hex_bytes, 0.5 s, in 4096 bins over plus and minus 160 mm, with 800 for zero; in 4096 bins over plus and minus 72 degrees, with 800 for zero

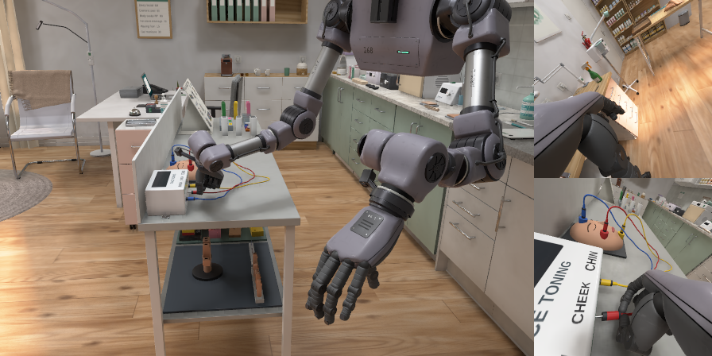R -216 530 1355, -23 97 -2, 33 10 94, 0, tips 14 38 108, 21 52 110, 5 44 63, -12 42 56, -28 40 51. L 122 375 555, 0 100 0, 84 0 55, 96, tips 15 12 123, 26 -105 124, 5 -106 125, -16 -106 122, -40 -102 103. Base. Camera 559, 0 33 94, 100 -1 0

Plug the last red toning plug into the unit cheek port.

81C7F680B800800800FE9800800800800800800800800800800800800800800800800800800800800800000800800800800800800800800800800800800800800800800800800
